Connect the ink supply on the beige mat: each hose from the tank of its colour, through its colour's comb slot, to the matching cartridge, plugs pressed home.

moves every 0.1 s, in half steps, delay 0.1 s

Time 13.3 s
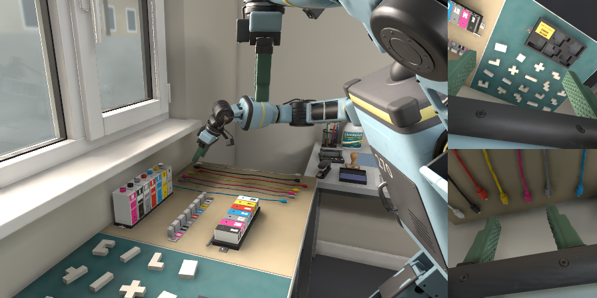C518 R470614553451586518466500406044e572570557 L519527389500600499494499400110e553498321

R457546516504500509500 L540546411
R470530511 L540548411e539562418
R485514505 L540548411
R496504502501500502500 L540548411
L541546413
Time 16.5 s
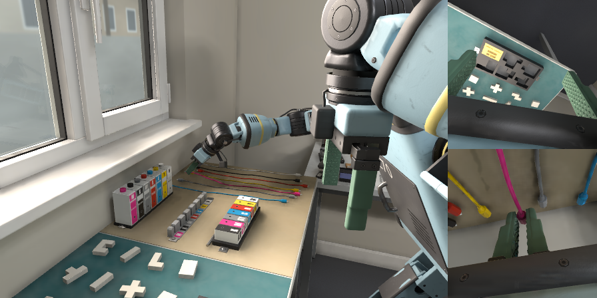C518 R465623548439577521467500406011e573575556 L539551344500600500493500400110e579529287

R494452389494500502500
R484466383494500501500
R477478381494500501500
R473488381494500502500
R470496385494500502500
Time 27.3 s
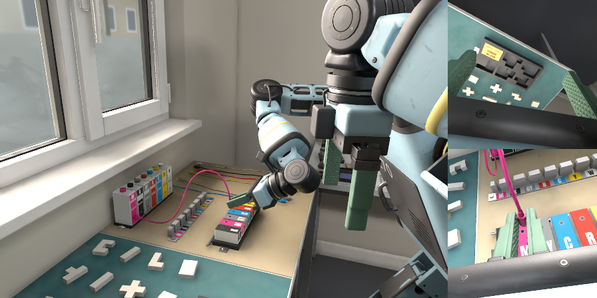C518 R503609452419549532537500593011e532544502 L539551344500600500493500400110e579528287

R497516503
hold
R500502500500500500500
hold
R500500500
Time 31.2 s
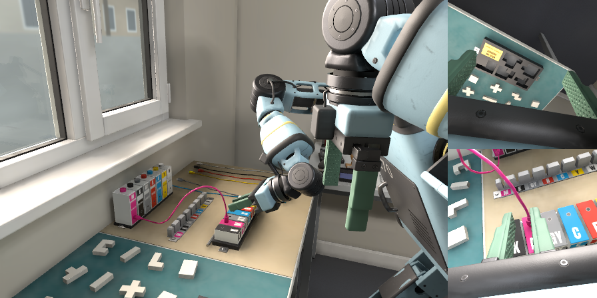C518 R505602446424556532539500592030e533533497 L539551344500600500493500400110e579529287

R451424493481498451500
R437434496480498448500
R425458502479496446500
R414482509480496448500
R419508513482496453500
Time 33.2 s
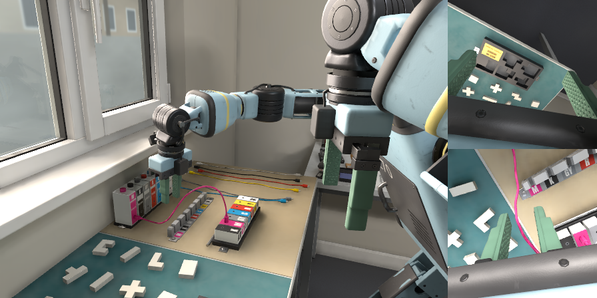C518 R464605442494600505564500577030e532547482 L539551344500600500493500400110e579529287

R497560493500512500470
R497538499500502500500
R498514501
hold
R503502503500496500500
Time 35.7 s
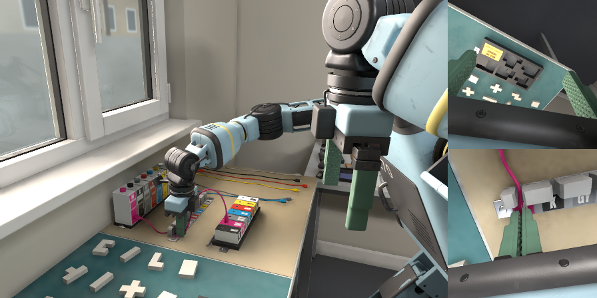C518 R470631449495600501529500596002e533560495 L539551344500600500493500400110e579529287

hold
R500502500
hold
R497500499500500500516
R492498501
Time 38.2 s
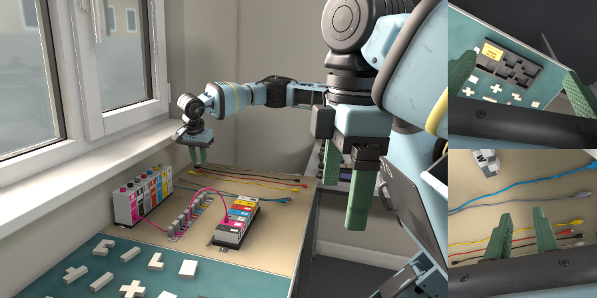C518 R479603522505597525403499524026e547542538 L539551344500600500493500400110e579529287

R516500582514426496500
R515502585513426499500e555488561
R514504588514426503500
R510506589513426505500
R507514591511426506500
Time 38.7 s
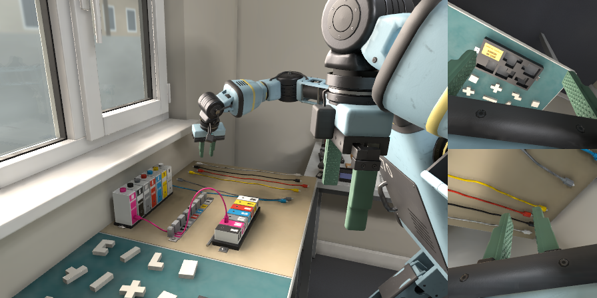C518 R483604545482592534411499455026e563541555 L539551344500600500493500400110e579528287

R499520598509426507500
R493528599508426508500
R482538595507432510500
R472546586505440511500
R461552571503456507500
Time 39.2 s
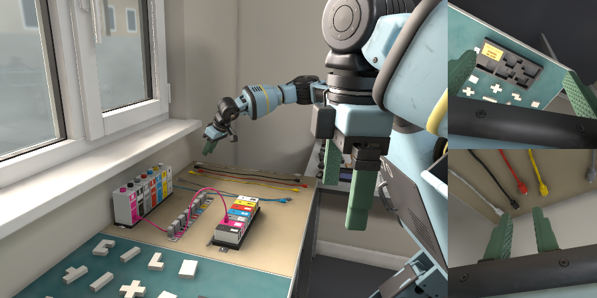C518 R480611569458588523451500413026e578545565 L539551344500600500493500400110e579528287

R454556555502474506500
R457548532502488504500
R467538519
R480522509
hold
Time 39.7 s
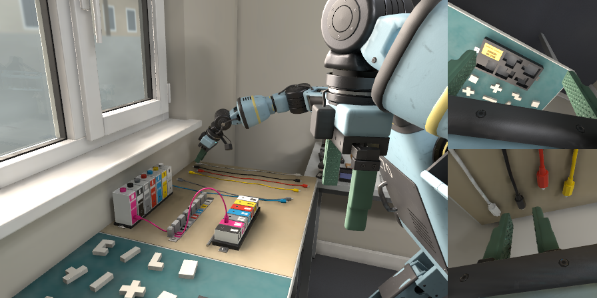C518 R471623580451586517468500405026e571552561 L539551344500600500493500400110e579528287

hold
hold
hold
R494524501499512498497
R491546504499522498500e468514477
R492542501500516500500
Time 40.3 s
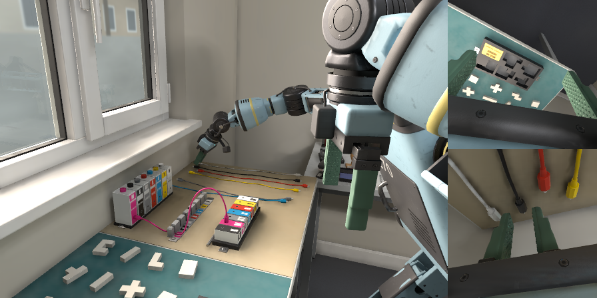C518 R469629581453586520460500408023e567555557 L539551344500600500493500400110e579528287

R496518502
hold
hold
hold
R500502500500500500477
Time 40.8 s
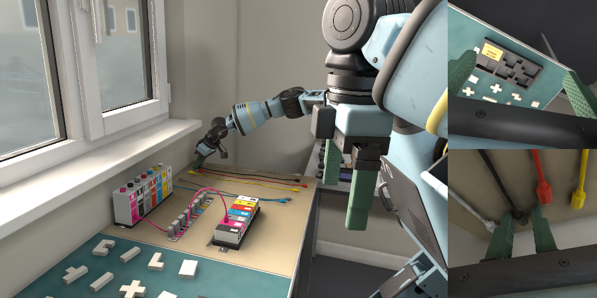C518 R469631581453586522458500409023e566556556 L539551344500600500493500400110e579529287

hold
hold
hold
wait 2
R519478489
R537452475
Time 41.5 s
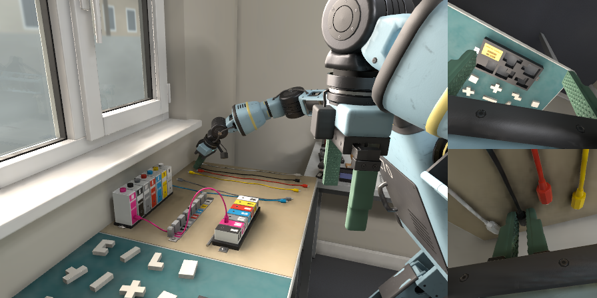C518 R469630581453586522458500409011e568554558 L539551344500600500493500400110e579529287

R544432455
R541428432498498501500
R527438412
R512452397496498500500
R496466390496498500500
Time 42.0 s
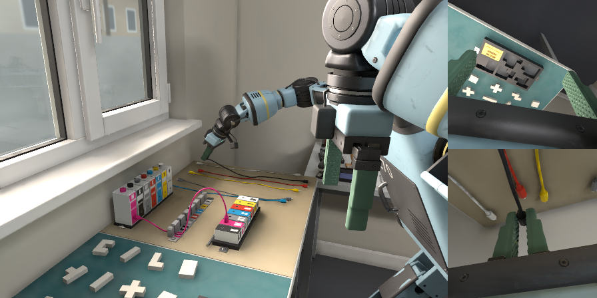C518 R479614563452585520459499409011e578546565 L539551344500600500493500400110e579529287

R486478386496496502500e466486482
R479488385496496502500e457488475
R472494386494498502500e446494467
R467500388494498502500e441500460
R464506387494496502500e438502453
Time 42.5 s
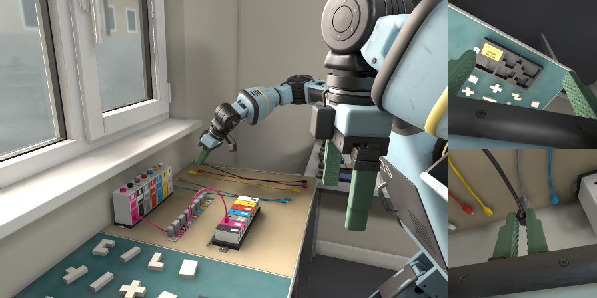C518 R474610535451586516461495408011e569544560 L539551344500600500493500400110e579529287

R463512390496496502500e435506445
R460512391496496502500e437508440
R458516392494496502500e437512434
R456514393494496502500
R457520395
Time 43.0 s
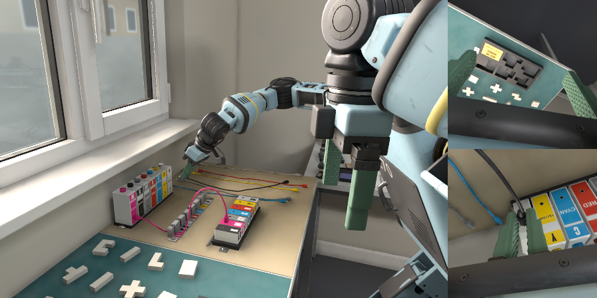C518 R462613502449586510464489407011e548546540 L539551344500600500493500400110e579529287

R455520395496498502500
R454526398496498502500
R454526402496498502500
R458526418
R466526436
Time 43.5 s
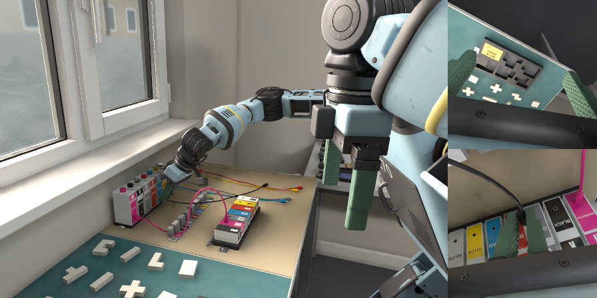C518 R450620475449586506466486407011e536553516 L539551344500600500493500400110e579529287

R473526457
R481522476
R490512491
hold
R500500500
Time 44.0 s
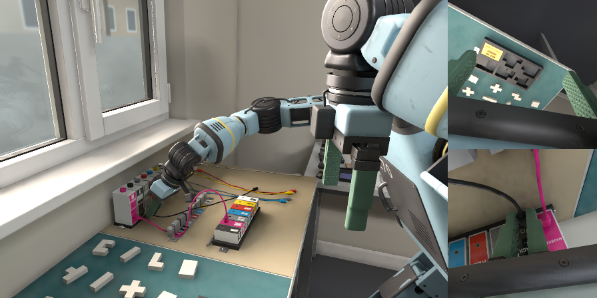C518 R444625466448585506466486407011e534557506 L539551344500600500493500400110e579529287

hold
hold
hold
hold
R495498509500498500500
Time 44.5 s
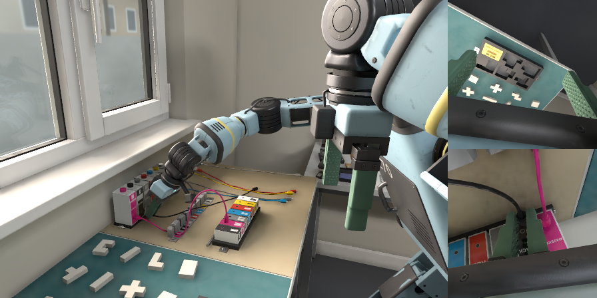C518 R445625466448585506466486407011e534557506 L539551344500600500493500400110e579529287

R488498518
R484498518
R482500510
R483500505
R486500504
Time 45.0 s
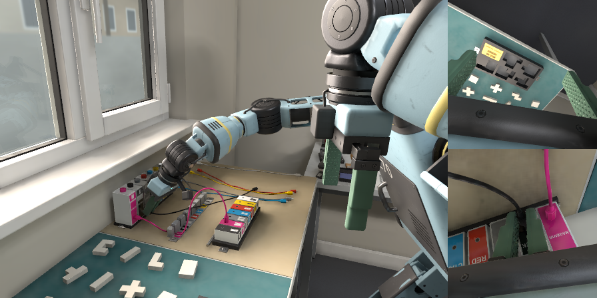C518 R441625469448586506467486407011e534558505 L539551344500600500493500400110e579529287

hold
hold
R493498503
hold
hold
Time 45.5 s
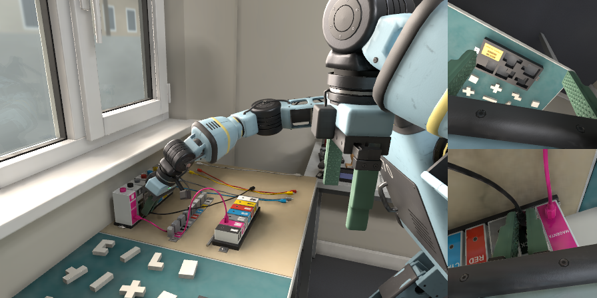C518 R441625470449586506467487407011e533558504 L539551344500600500493500400110e579529287

R488498503
R485500505
R481500506
R479500507
R483500505
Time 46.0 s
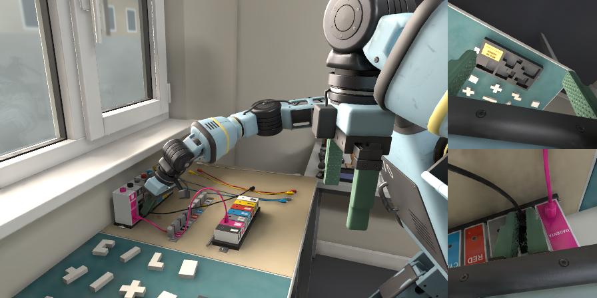C518 R440625470449586506467487407011e533559502 L539551344500600500493500400110e579529287

hold
hold
hold
R489498505
R494498502
R498498501500500504500
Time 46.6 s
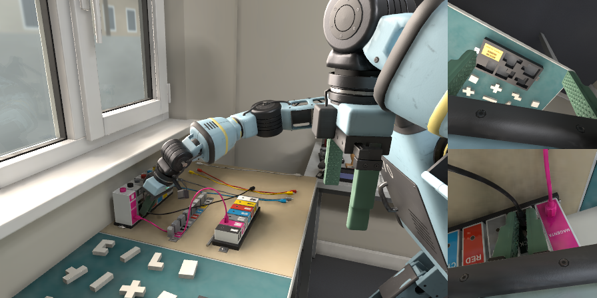C518 R439625470449586506467487407011e533559503 L539551344500600500493500400110e579529287

R502498499500500504511
hold
R502498499500500500500
hold
R502496499
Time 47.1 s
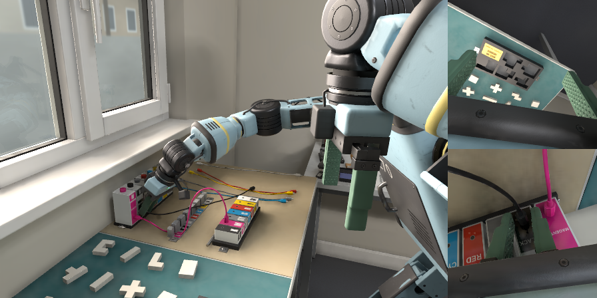C518 R439624470448585505467486407022e533558504 L539551344500600500493500400110e579529287

R504474500
R511446504500502500500
R530424515501510502500
R553418527503520501504
R573432543505538502500
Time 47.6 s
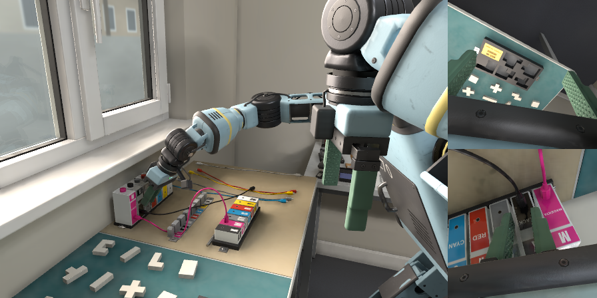C518 R444612472448585508463486408022e535548514 L539551344500600500493500400110e579529287

R587452556507554501500
R594472562507564501500e517462539
R595484564507570501500
R592494561508574499500
R589502560510576498500
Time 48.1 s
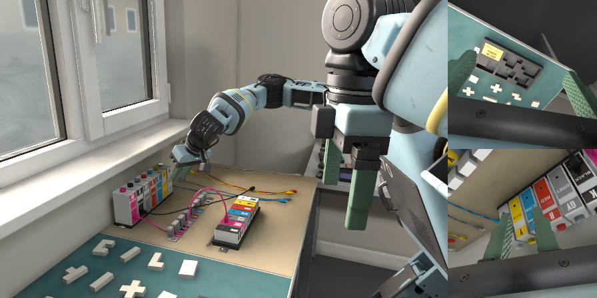C518 R466602485457583535425489435026e539540524 L539551344500600500493500400110e579528287

R586506559509574496500
R586510559509574496500e504500509
R587514560508574494500e506480508
R586516559508574492500e508468509
R587520560506574493500e513478520
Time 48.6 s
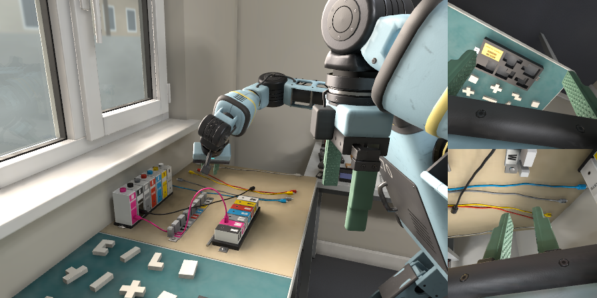C518 R492605503498580559400495503026e541537527 L539551344500600500493500400110e579528287

R591526565506574493500
R591532565504570494500
R590540563503564492500
R584546558501548493500
R571552548500530496500
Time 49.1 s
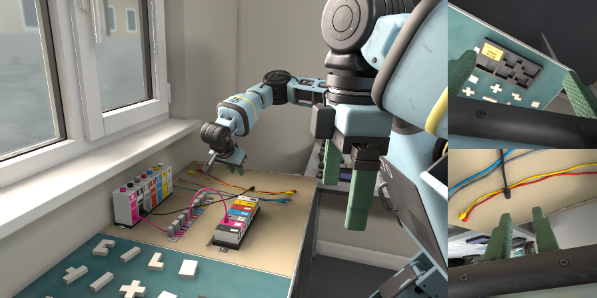C518 R516613520539577550422499562026e549542541 L539551344500600500493500400110e579529287

R546550530501514497500
R522540516
R509522505500502500500
hold
hold
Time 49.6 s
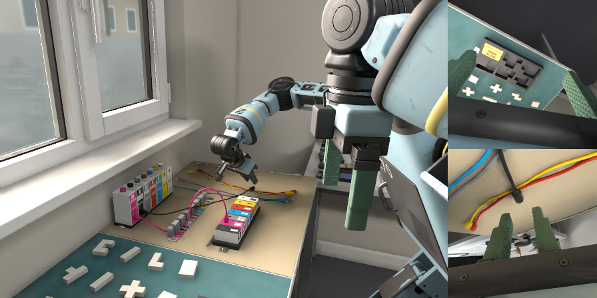C518 R525623526545577546429500570026e553546545 L539551344500600500493500400110e579529287

R500526500500498500493
R502546499
R502538499
R499518498
hold
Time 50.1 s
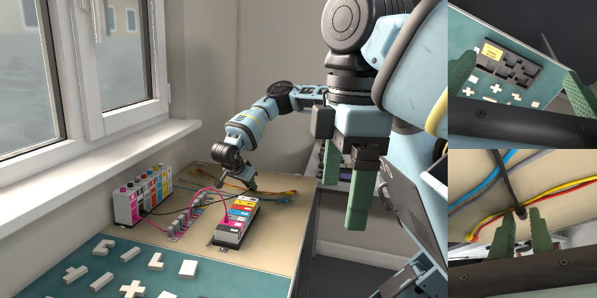C518 R525630526545576546428500569019e551550544 L539551344500600500493500400110e579529287

hold
R500500500500500500481
hold
hold
hold
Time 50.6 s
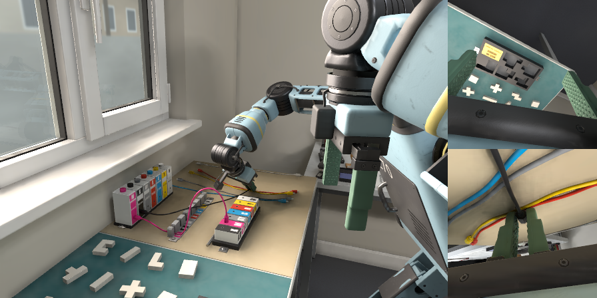C518 R525630525545576546428500569012e551550544 L539551344500600500493500400110e579529287

hold
hold
R491468495498502501500e500476500
R484434487495504504500
R475408478487514514500
R476400469480526524500
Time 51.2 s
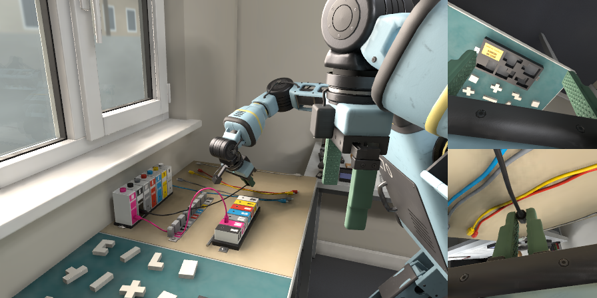C518 R523621523544579543430500571012e553543546 L539551344500600500493500400110e579528287

R474396450473534533500
R479410431472538541500
R483426409474542546500e533466525
R486442397476546550500e527470517
R489452394480546554500e521474513
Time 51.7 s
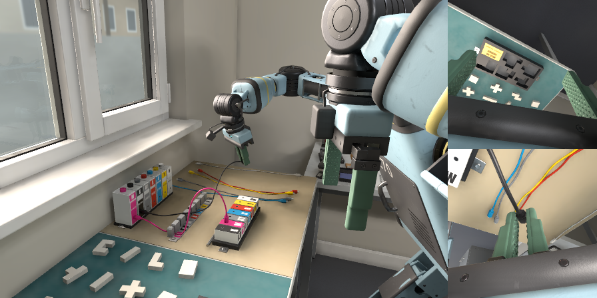C518 R517596505519598510459498591012e562532553 L539551344500600500493500400110e579528287

R490456396483546557500e510476502
R489456394488544558500
R488458396492544558500
R487454394497544558500
R487454394502544556500e429446396
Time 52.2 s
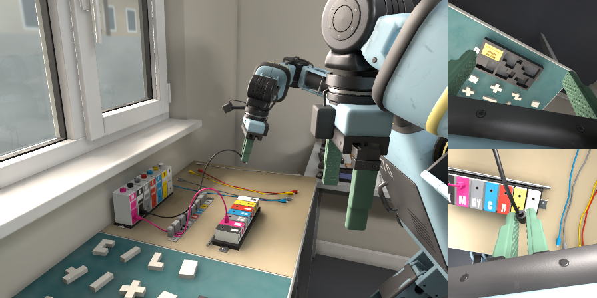C518 R514584477468595502501499600012e557524545 L539551344500600500493500400110e579528287

R479456396508542553500e422440359
R470458395511538550500e428450337
R457482405510534544500e442474340
R447514423511530536500
R455558452508518523500
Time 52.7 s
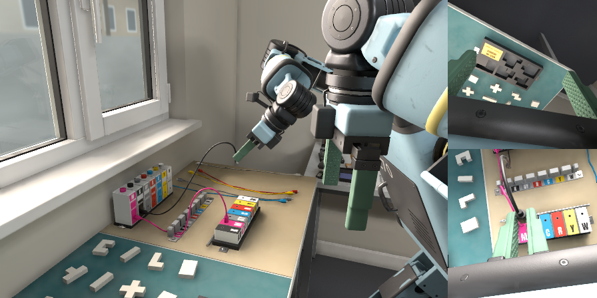C518 R507575451436573524534499594012e541514513 L539551344500600500493500400110e579528287

R471598478505508511500
R486616497
R494614502e480566478
R497596503e488554483
R498576501e492544486
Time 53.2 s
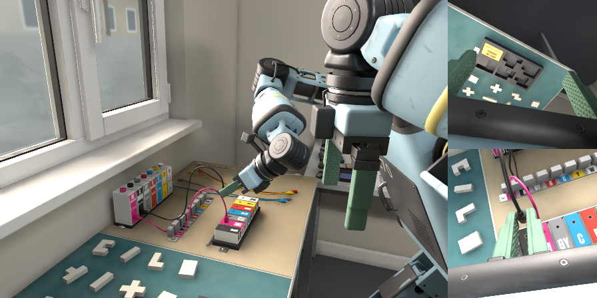C518 R500602445431564534543499590012e533532494 L539551344500600500493500400110e579529287

R498554501
R501542502
R501520502
hold
R500500500
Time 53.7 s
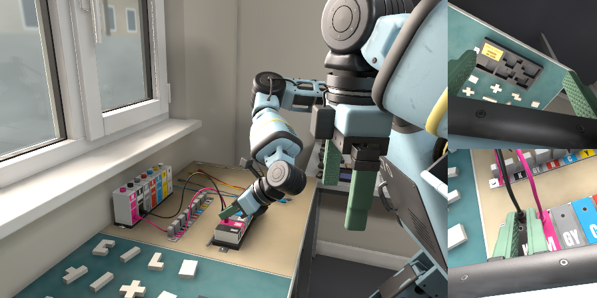C518 R499613445431565533543499590012e532537493 L539551344500600500493500400110e579528287

hold
hold
hold
hold
hold
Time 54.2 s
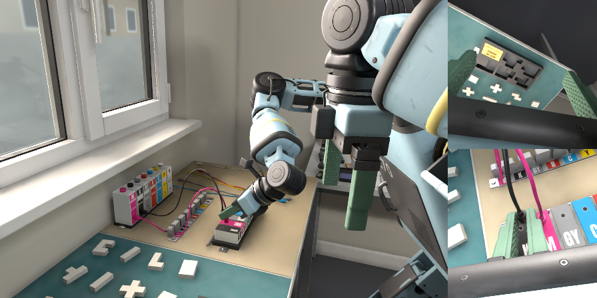C518 R499613445432565533543499590012e532537493 L539551344500600500493500400110e579528287

hold
hold
hold
hold
hold
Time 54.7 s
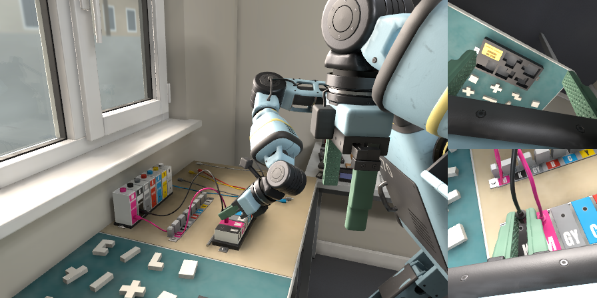C518 R499613445432565533543499590012e532537493 L539551344500600500493500400110e579528287

hold
R501508491498500501500
R501518482
R501522487498500501500
R500522496
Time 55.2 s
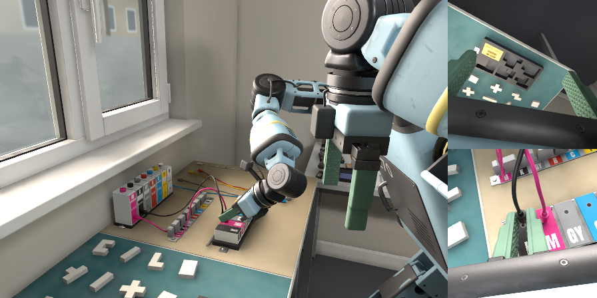C518 R499615443431565533543500590012e532540491 L539551344500600500493500400110e579528287

R500518500
R500512500
R502510499
hold
hold
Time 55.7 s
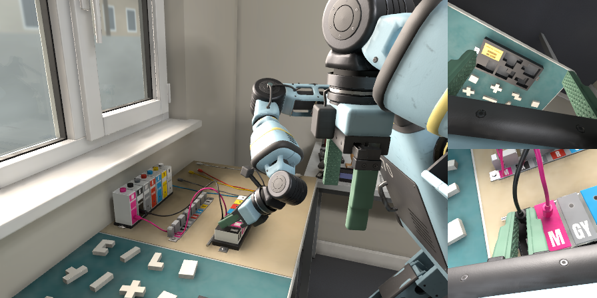C518 R499618443430564533543500590012e531542490 L539551344500600500493500400110e579528287

R502510499
R502514499
R502520499
R502522499
R502520499
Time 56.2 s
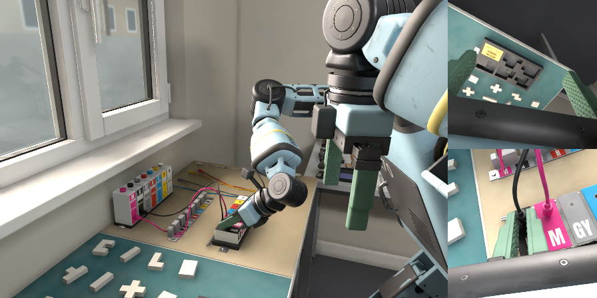C518 R499619443430564533543500590012e531543490 L539551344500600500493500400110e579528287

hold
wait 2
R502510499
R502506499
R502502499
R502498499498500496510
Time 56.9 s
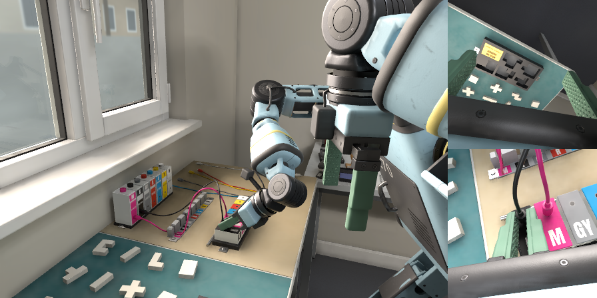C518 R499619443431564533543500590012e531543490 L539551344500600500493500400110e579528287

R502496499499500498508
hold
hold
R502496499
R511478495
